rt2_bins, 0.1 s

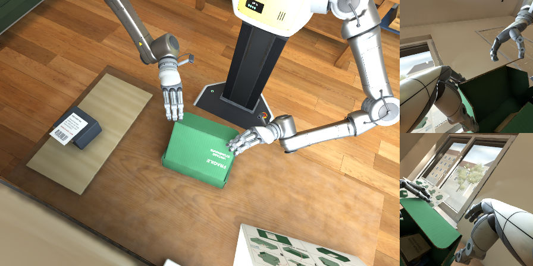R 594 -107 215, 54 39 -75, 63 41 66, 81, tips 11 2 134, 25 99 135, 7 99 135, -11 96 131. L 589 118 148, 79 -46 -40, -35 20 -91, 97, tips 10 4 134, 25 -109 136, 6 -109 135, -11 -106 132. Base. Camera 1013 119 989, -44 -14 -88, -45 89 9

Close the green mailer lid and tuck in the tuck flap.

0 126 136 129 120 140 127 84 128 126 128 128 129 128 128 130 128 128 126 128 128 128 128 128 128 128 24 128 128 128 128 128 128 128 128 128 128 128 128 128 128 128
